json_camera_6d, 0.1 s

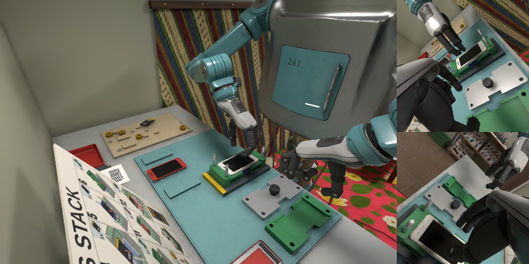R 117 40 582, 0 86 52, 55 43 -71, 33, tips 15 23 124, 21 71 125, 4 71 125. L 224 110 430, 0 86 51, 73 35 -58, 34, tips 16 -13 114, 16 -81 116, 6 -43 74. Base. Camera 443, 0 -86 -52
{"right": {"position": [0.117, 0.040, 0.582], "rotation": [0.832, -0.283, 0.477, 0.555, 0.431, -0.712], "gripper": 0.033, "thumb": [0.015, 0.023, 0.124], "index": [0.021, 0.071, 0.125], "middle": [0.004, 0.071, 0.125]}, "left": {"position": [0.224, 0.110, 0.430], "rotation": [0.679, -0.377, 0.630, 0.734, 0.351, -0.582], "gripper": 0.034, "thumb": [0.016, -0.013, 0.114], "index": [0.016, -0.081, 0.116], "middle": [0.006, -0.043, 0.074]}, "base": [0.000, 0.000, 0.000]}

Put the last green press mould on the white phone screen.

{"right": {"position": [0.093, -0.001, 0.585], "rotation": [0.871, -0.255, 0.419, 0.491, 0.452, -0.745], "gripper": 0.035, "thumb": [0.015, 0.021, 0.124], "index": [0.021, 0.072, 0.125], "middle": [0.004, 0.072, 0.125]}, "left": {"position": [0.237, 0.154, 0.453], "rotation": [0.784, -0.319, 0.532, 0.621, 0.405, -0.671], "gripper": 0.028, "thumb": [0.016, -0.017, 0.113], "index": [0.016, -0.077, 0.114], "middle": [0.006, -0.043, 0.070]}, "base": [0.000, 0.000, 0.000]}
